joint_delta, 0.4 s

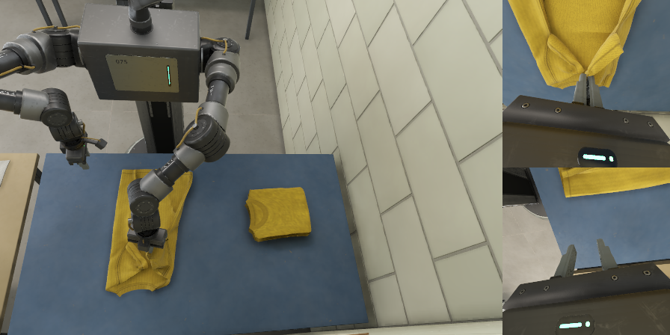R joints 120 28 -117 144 -62 7 106, 352 -205 982, 0 0 -100, 100 8 0, 39. L joints 103 -6 -126 65 -54 17 -28, 645 13 911, 19 -5 -98, 25 97 -1, 2. Torso joints 724. Base. Camera 926 159 2075, -44 17 -88, 7 99 15

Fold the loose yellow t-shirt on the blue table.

R498500499500500497500500 L451460520446497462398498 T501
